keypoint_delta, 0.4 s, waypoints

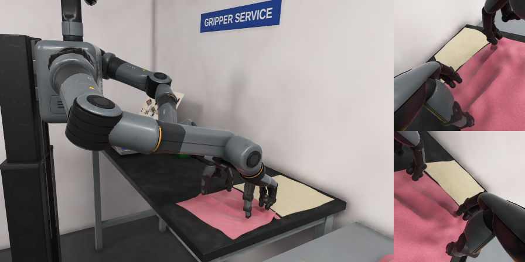R 188 410 778, 1 100 2, 72 -2 69, 61, tips 17 8 123, 27 86 125, 6 86 125, -13 40 67. L 79 412 907, 1 100 1, -90 2 -44, 71, tips 17 -3 124, 28 -90 125, 6 -91 125, -13 -41 67. Base. Camera 452, 1 24 97, 100 -4 0

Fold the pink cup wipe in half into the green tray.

R501525501500499499500499499t500500500i500500500m500500500r500500500 L501523500503501502495501498t500500500i500500500m500499499r500500500 B500500500
